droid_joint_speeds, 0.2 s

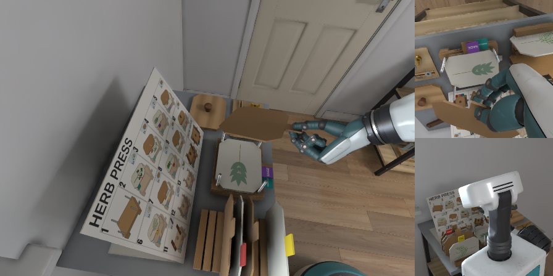R joints 23 35 108 16 -102 -115, 490 -499 263, 55 -74 -38, -1 45 -89, 0, tips 14 40 124, 25 53 125, 6 54 125, -10 43 56, -22 42 51. Torso joints 400. Base. Camera 746 -232 608, -11 -58 -80, -99 9 8

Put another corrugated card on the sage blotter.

[-0.25, 0.02, 0.03, -0.27, 0.13, -1.09, 1.00, 0.000, 0.000, 0.000, 0.000, 0.000, 0.000, 0.000, 0.000, 0.000, 0.000, 0.000, 0.000, 0.000, 0.000, 0.000, 0.000, 0.000, 0.000, 0.00]
